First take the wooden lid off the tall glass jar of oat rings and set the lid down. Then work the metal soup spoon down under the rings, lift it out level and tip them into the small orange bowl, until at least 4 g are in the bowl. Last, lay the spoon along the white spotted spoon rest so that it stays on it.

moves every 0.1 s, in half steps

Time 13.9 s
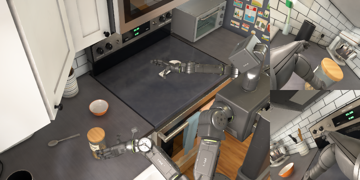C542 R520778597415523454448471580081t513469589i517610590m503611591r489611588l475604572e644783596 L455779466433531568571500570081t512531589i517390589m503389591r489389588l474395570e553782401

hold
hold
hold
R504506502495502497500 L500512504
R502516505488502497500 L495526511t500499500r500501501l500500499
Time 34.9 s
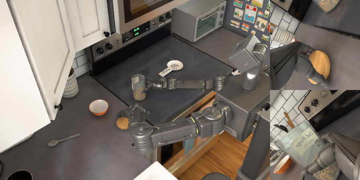C542 R493804587413517453452500588076t513494604i518583605m504582606r490583603l477589585e615792576 L473819532480598493548503412081t512508604i518410604m503409605r490416602l476416588e500748445

Lt500511495i499490494m500490494r501487496l500489493
Li499492495m500492495r500482493l500490493
Li500496497m500496497r500486493
Lm501500500r499496498l500495496
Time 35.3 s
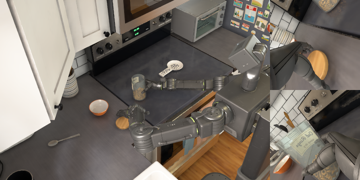C542 R493804587413517453452500588076t513494604i518583605m504582606r490583603l477589585e616792576 L473819532480598493548503412081t512519599i518402599m503401600r490397596l477408583e500748445

Lr500502501
L502496501t500499500i500501501m500502501r500504502
Rt500546498i499478502 L500486500r500503501
L498472499t500498500i500500501m500502501r500503501l499500500
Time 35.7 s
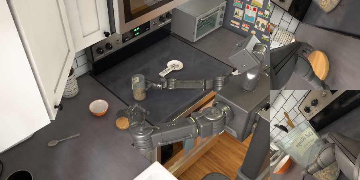C542 R493804587413517453452500588076t513494604i518583605m504582606r490583603l477589585e616792576 L472818532480598493548503412081t512518599i518403599m503402601r490402597l477406581e500748445

L496452498t500497501m500501500r500502501
L493438496t500488504i500504502m500503501r500502501
L493436496t500498501i500503501m500501500
L495444497t501490503i499508503m500503501
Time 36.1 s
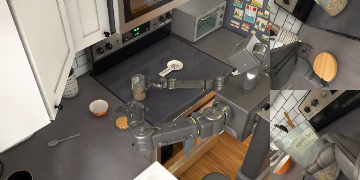C542 R493804587413517453452500588076t513494604i518583605m504582606r490583603l477589585e616792576 L471810532480598493548503412081t512512601i518406601m503405601r490404598l476408583e500745443

L497462496t501506498i500499500m500500501
Lt500496501i500503501m500501500
Lt500507498i500497499m500499500
Rt501545498m500471496r500496501 L502496501
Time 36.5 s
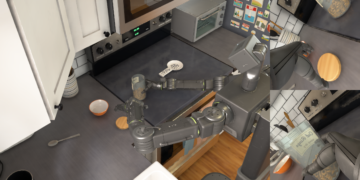C542 R493804587413517453452500588076t513494604i518583605m504582606r490583603l477589585e616792576 L471807532480598493548503412081t513513601i518407602m503405602r490404598l476408583e500744442

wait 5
L504498502
hold
hold
hold
L503498499l500498498
Li499500500m500506501r500502501
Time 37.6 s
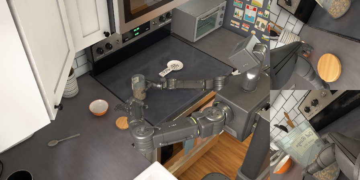C542 R493804587413517453452500588076t513494604i518583605m504582607r490582603l477589585e616792576 L471807532480598493548503412081t513516600i517405601m503405602r490404598l477407582e500744442

Lt500498501i498502501m500529498r499516502l500503502
Rt502545498i498478502 Lt500496502i496504502m501549483r500548492l501529507
Lt500495503i496505503m502549464r502558467l505555491
Lr502541459l505552469
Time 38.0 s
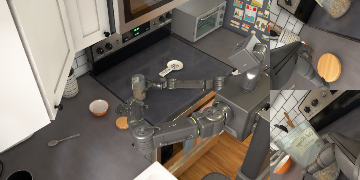C542 R493804587413517453452500588076t513494604i517584605m504582607r490582603l477589585e616792576 L471807532480598493548503412070t513514602i514408603m504453586r490451590l479439590e500744442

Lt500497501m501510478r502516467l503529462
Ll501507477
Lm500501495l501500493
Lr500500497l501499496
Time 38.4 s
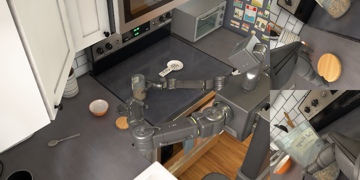C542 R493804587413517453452500588076t513494604i517584605m504582607r490582603l477589585e616792576 L471807532480598493548503412060t513510603i513412604m505463563r492467557l482468553e500744442

Lt500498501i500501500
L493498496499500502500t500491500i500506501
L473500491497500505500t500486495i500511494l500500499
L446502483495498511500t500485489i500510490
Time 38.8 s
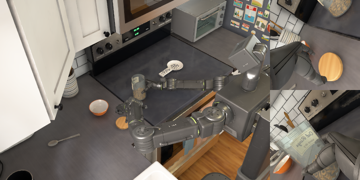C542 R493804587413517453452500588076t513494604i517584605m504582607r490582603l477589585e616792576 L469807531479597492548503412042t513499602i513424605m505464562r492467555l482467550e500744442

L417504475492498516500t500488487i500507488e497498510
L398504468490496520500t500489491i500507490e497494510
L386504464489496522500t501489496i501510495
L382504463489496522500t500494499i500503499
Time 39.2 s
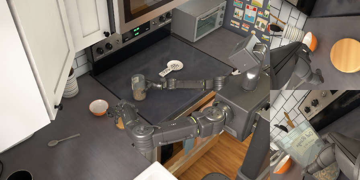C542 R493804587413517453452500588076t513494604i517584605m504582607r490582603l477589585e615792576 L455807527471595488549503413025t513486591i513433592m505464562r492467555l482467550e500743443

L382504463489496523500t500495498i501508497m500500499r500500499l500500499
L381506462489496523500t500501500i500503499m500499500r500499500l500501500
L381506462489496523500t500499500i500504499
L381506462489496523500i500501501m500500501r500500501l500500501
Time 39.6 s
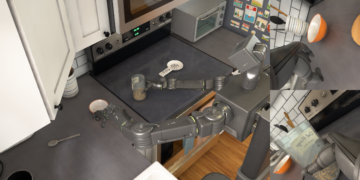C542 R493804587413517453452500588076t513494604i517584605m504582607r490582603l477589585e616792576 L434809520460590481550503414020t513483590i514439591m505463562r492466555l482468550e499744447

L381506462489496523500t500494499i501508498m500500499r500500499l500499499
L381506462489496523500t502484495i503517493m500500497r500500497l501500498e491514564
Rt500545498i500479502 L380506464489498523500t501501500i500499500m500500501r500500501l501500500
L390504466489498523500t500505501m500500501r500500501
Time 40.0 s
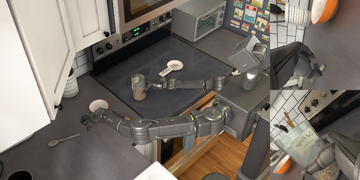C542 R493804587413517453453500588076t513494604i518584605m504582607r490582603l477589585e616792576 L415810514451584475551504414008t514476589i515446589m505463561r492466555l482467549e498746455

L407500472490498520500l500500501
L436498480495498515500
hold
hold
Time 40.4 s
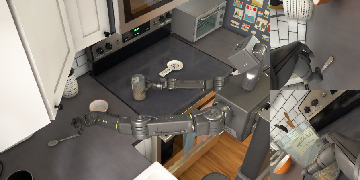C542 R493804587413517453452500588076t513494604i518584605m504582607r490582603l477589585e616792576 L405810511446579472552505415018t514482590i514440591m505463562r492466555l482467550e498750464

L499498497498500504500
L503498499
L503498499499500502500
L504498500
hold
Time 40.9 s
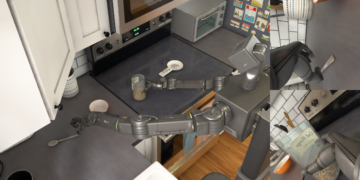C542 R493804587413517453452500588076t513494604i518584605m504582607r490582603l477589585e616792576 L404810511445578471552505414018t514482590i514440591m505463562r492466555l482467550e498750465

hold
L504500500
L503508499499500502500
L501520498499502506500
L499536497498502508500
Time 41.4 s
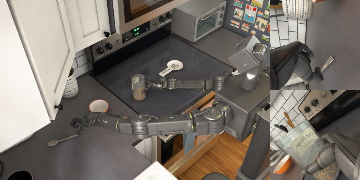C542 R493804587413517453452500588076t513494604i518584605m504582607r490582603l477589585e616792576 L404811511444578471551505414018t514482590i514440591m505463562r492466555l482467550e498751465

L499546497497504510500
L500544500498502508500
L503534499
L504520500
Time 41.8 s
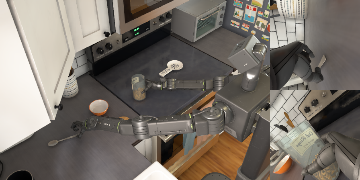C542 R493804587413517453452500588076t513494604i518584605m504582607r490582603l477589585e616792576 L403817511441576471550506414018t514482590i514440591m505463562r492466555l482467550e499756469

hold
L505502498
hold
hold
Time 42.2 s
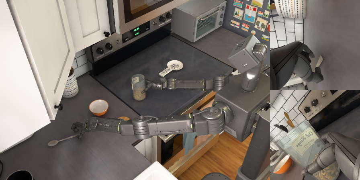C542 R493804587413517453452500588076t513494604i518584605m504582607r490582603l477589585e616792576 L403820511441575471550506414018t514482590i514440591m505463562r492466555l482467550e500757470

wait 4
L507500499
L507504499
L507508499
L505512498
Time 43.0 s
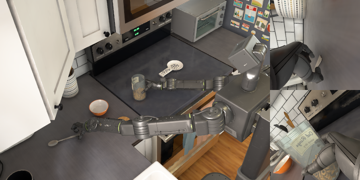C542 R493804587413517453452500588076t513494604i518584605m504582607r490582603l477589585e616792576 L403820511441575471550506414018t514482590i514440591m505463562r492466555l482467550e500758470

L504512500
L505512498
L505510498
L507508499
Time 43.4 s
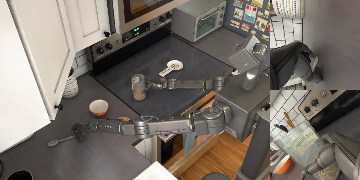C542 R493804587413517453452500588076t513494604i518584605m504582607r490582603l477589585e616792576 L402823511441575471550506414018t513482590i514440591m505463562r492466555l482467550e501760472

R503498499500500500500 L507496499t501500501
hold
hold
Lt503500501
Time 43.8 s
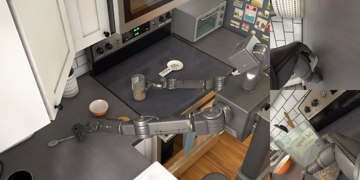C542 R493804587413517453452500588076t513494604i518584605m504582607r490582603l477589585e616792576 L403823511441575471550506414017t513481590i514440591m505463562r492466555l482467550e501760472

hold
hold
Lt501496500i500503500
Lt501495500i500504500
Li501505500
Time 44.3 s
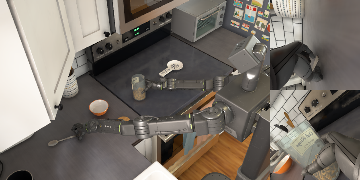C542 R493804587413517453452500588076t513494604i518584605m504582607r490582603l477589585e616792576 L403822510441575471550506414014t514479590i514442591m505463562r492466555l482467550e500760472

Li501504500
Li501504500
Lt501499500i500504500
Lt501498500i500504500
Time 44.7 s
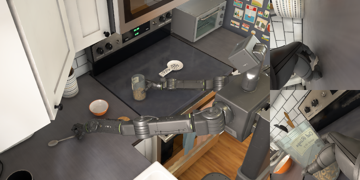C542 R493804587413517453452500588076t513494604i518584605m504582607r490582603l477589585e616792576 L403822511441575471550506414009t514476590i515447591m505463562r492466555l482467550e500760472

Lt501497500i500504500
Lt500496500i500504500
Li500505500
Lt500501500i500501500
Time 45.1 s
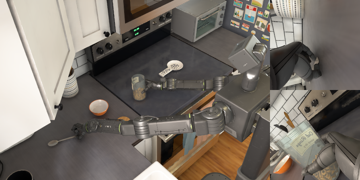C542 R493804587413517453452500588076t513494604i518584605m504582607r490582603l477589585e616792576 L403822511441575471550506414004t514473591i515450592m505463562r492466555l482467550e500760472

Lt501499499i501502498
L505498498t501496498i501505497m500500497r500500498l500500498
Ll501500498
Lt501495498r500500498
L507498499t501497499i500503499m500500497r500500498l501500498
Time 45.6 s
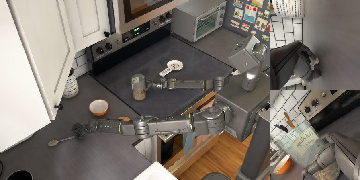C542 R493804587413517453452500588076t513494604i518584605m504582607r490582603l477589585e616792576 L403822511441575471550506414004t514474590i515451591m505463559r492466553l482467548e500760472

Lr500500498
L507500499m500500497r500500498l500500498
Lr500499498l500499499
Lt502496498i501504498l500499499
L505498498i501505498m500500499r500499498l500499499
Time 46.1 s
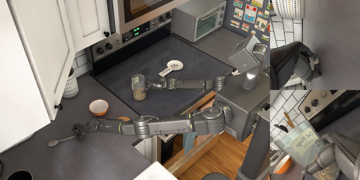C542 R493804587413517453452500588076t513494604i518584605m504582607r490582603l477589585e616792576 L403822511441575471550507414004t514474590i515451591m505463556r492465550l482467546e501760472

Lt502495498i501506497m500499498r500500498l500500498
Lt501494498r500500498l500500498
Li501507497m500499498r500499498l500499498
hold
hold
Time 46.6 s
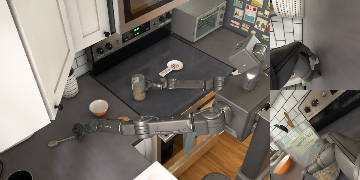C542 R493804587413517453452500588076t513494604i518584605m504582607r490582603l477589585e616792576 L403822511441575471550506414005t514474590i515451592m505462553r492464548l482465543e501760472

L507494499
L507492499500502500500
L519490494500510500500
L533490487502522501500t502495498i501504498r499499499
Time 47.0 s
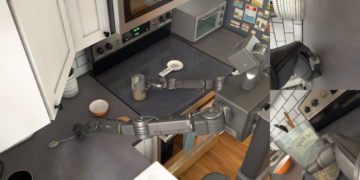C542 R493804587413517453452500588076t513494604i518584605m504582607r490582603l477589585e616792576 L403822511440575472548506413005t514474590i515452592m505462553r492464547l482465543e500759471

L548490479502532501500t501497499i500502499m500501501r499500500
L561492476502540501500i501503498r500500501l500500501
L568494475502546501500t500496498
L570496474500548500500t500495498i501504498
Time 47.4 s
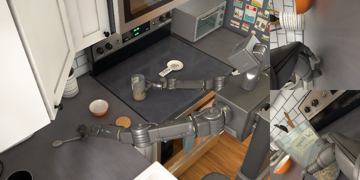C542 R493804587413517453452500588076t513494604i518584605m504582607r490582603l477589585e616792576 L410821508435574486529507405004t515473590i516452591m505463554r492464548l482465544e499754456

L571498472501548498500i501505498m500499499r500500499
L572500471501546498500t500494497l500500499
L574502467501546498500i501506496e504448460
L572502466501546498500t501492497i501507496e508464457
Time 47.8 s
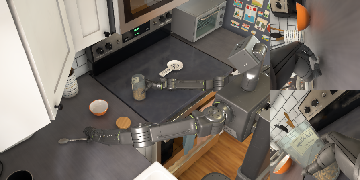C542 R493804587413517453452500588076t513494604i518584605m504582607r490582603l477589585e616792576 L420821505433574502505507400004t515473590i516452592m505462553r492464547l481465543e499745448

L570502470499548497500e509476460
L569502472499548497500e510484461
L568502471499548497500e509490462
L567500473499548497500e510496467
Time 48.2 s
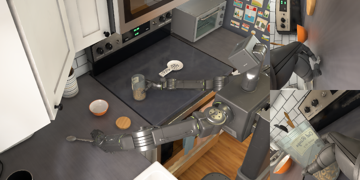C542 R493804587413517453452500588076t513494604i518584605m504582607r490582603l477589585e616792576 L430821501436574518480507402003t515473590i516452592m505462553r492464547l481465543e501742441

L567500473499548497500e512500466
L565498472499548497500e511502468
L565500472499548497500e512508470
L559500475501544498500
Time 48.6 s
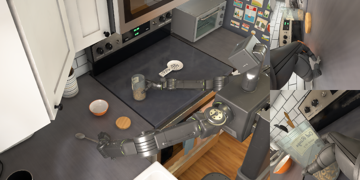C542 R493804587413517453452500588076t513494604i518584605m504582607r490582603l477589585e616792576 L440821498443575533457507410004t515473591i516452592m505462553r492464547l481465543e503742434

L543504481500532500500
L526506488t501495498i501506497
Lt500498499i500502499
Lt500501500i500499500
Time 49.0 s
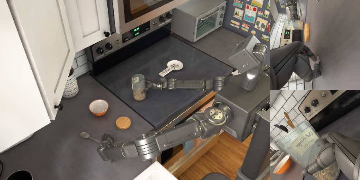C542 R493804587413517453452500588076t513494604i518584605m504582607r490582603l477589585e616792576 L444822496446575539448507415004t514473591i515451592m505462553r492464547l481465543e504743432

hold
L503500499t501502500i500498500
Lt501503500i500497500
Lt500507500i499492500m500500501r500500501l500500501
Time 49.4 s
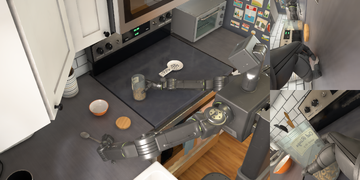C542 R493804587413517453452500588076t513494604i518584605m504582607r490582603l477589585e616792576 L444822496447575539448507415007t514475590i515449592m505462553r492464547l481465543e504743432

Lt500509502i499492500m500501504r500502503l501502502
Lt500508501i499495500m500500505r500501505l501502504
Lm500500505r500501503l500501503
Lt500504500i500499500m500500505r500500502l500500502
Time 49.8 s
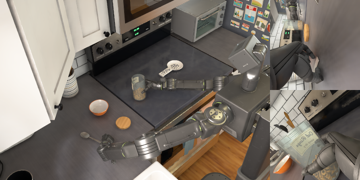C542 R493804587413517453452500588076t513494604i518584605m504582607r490582603l477589585e616792576 L444822496447575539448507415018t514483590i514442592m505462558r492466551l482467547e504743432

L503492499m500501504r500500502l500500501e501504498
L503484499t501503500i500498500m500501503l500500501e504504491
L503466499t501501500r500500502l500500501e508500479
L504452500t500497500r500500502l500500501e510498474
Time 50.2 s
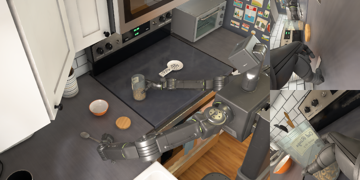C542 R493804587413517453452500588076t513494604i518584605m504582607r490582603l477589585e616792576 L444821496447575539447507415021t514485590i514440592m505463562r492466553l482467548e505743431

L503446499t500496500l501500501e514494471
L504448502r500500502l501500502e512496475
L502462501
hold
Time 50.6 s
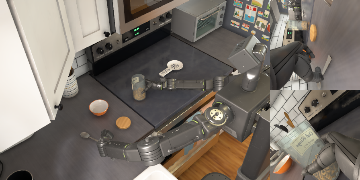C542 R493804587413517453452500588076t513494604i518584605m504582607r490582603l477589585e616792576 L444813496447575539448507415017t514482590i514440592m505463562r492466556l482467550e507742426

hold
hold
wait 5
L505496498
hold
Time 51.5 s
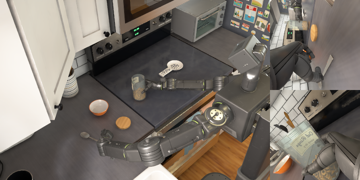C542 R493804587413517453452500588076t513494604i518584605m504582607r490582603l477589585e616792576 L444812496447575539448507415017t514481590i514440592m505463562r492466556l482467550e507742426

hold
hold
hold
L498496499504492493500i500501499
L494496499504484487500t500497499i500504498m500500499r500500499l500500499
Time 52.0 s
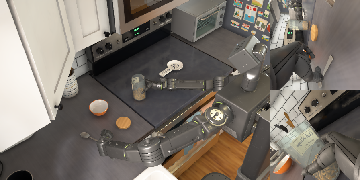C542 R493804587413517453452500588076t513494604i518584605m504582607r490582603l477589585e616792576 L444812496447576539449508414017t514481590i514441591m505463562r492466556l482467550e507742425

L487494498508472479500t500499500i500502500m500500501l500500501e500508504
Re497498501 L482492500510464474500t500499500i500501500m500500501l500500501e499512502
L477490502512458470500t500497499i500503499m500500499r500500499l500500499e500514504
L473490505514456471500t499500500i500501500m499500500r500500501l500500499
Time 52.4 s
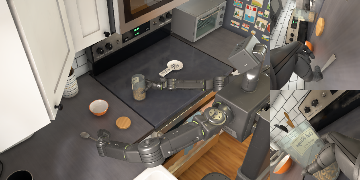C542 R493804587413517453452500588076t513494604i518584605m504582607r490582603l477589585e616792576 L441812496451581534467519407012t514478590i514444591m505463562r492466555l482467550e507744425

L471490508514456471500t500500501i500499501m499500500r500500501l500501500
L472488511515454474500t500501501m500500501l500500501
L471488513515454474500
L471490515515454474500
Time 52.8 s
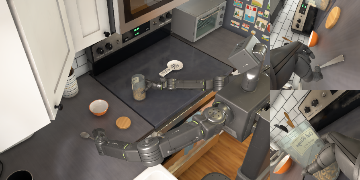C542 R493804587413517453452500588076t513494604i518584605m504582607r490582603l477589585e616792576 L436811497456585529493529405014t514479591i514442592m505464562r492466556l482467550e507744427

L471490515515454474500
L470492516514452476500
L472492515516452477500
L473492518516452477500
